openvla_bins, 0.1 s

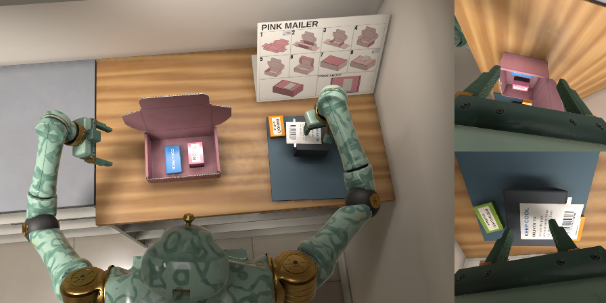R 290 -72 1434, -1 32 95, -97 22 -8, 63. L -367 -15 1367, 46 24 86, -8 -95 30, 100. Base. Camera 2306, 1 -31 -95

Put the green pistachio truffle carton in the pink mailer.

148 125 130 129 128 126 159 128 128 128 128 128 128 232 128 128 128
